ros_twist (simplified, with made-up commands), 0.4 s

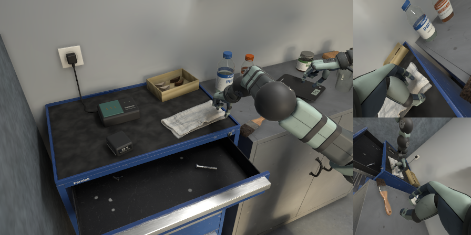R 437 -37 268, 22 22 -95, 67 67 32, 18, tips 13 18 104, 13 61 106, 5 37 63, -8 34 55. L 576 259 160, 5 0 -100, -100 3 -5, 26, tips 12 -12 104, 13 -66 105, 5 -37 62, -8 -34 56. Camera -87 864 806, 68 -41 -61, -51 -86 0

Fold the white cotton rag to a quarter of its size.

right_twist: {linear: {x: 0.000, y: -0.001, z: 0.000}, angular: {x: 0.00, y: 0.00, z: 0.00}}
right_gripper: {position: 0.018}
right_thumb: {thumb_x: 0.000, thumb_y: 0.000, thumb_z: 0.000}
right_index: {index_x: 0.000, index_y: 0.000, index_z: 0.000}
right_middle: {middle_x: 0.000, middle_y: 0.000, middle_z: 0.000}
right_ring: {ring_x: 0.000, ring_y: 0.000, ring_z: 0.000}
left_twist: {linear: {x: 0.005, y: 0.018, z: 0.050}, angular: {x: 0.01, y: -0.01, z: 0.54}}
left_gripper: {position: 0.026}
left_thumb: {thumb_x: 0.000, thumb_y: 0.000, thumb_z: 0.000}
left_index: {index_x: 0.000, index_y: 0.000, index_z: 0.000}
left_middle: {middle_x: 0.000, middle_y: 0.000, middle_z: 0.000}
left_ring: {ring_x: 0.000, ring_y: 0.000, ring_z: 0.000}
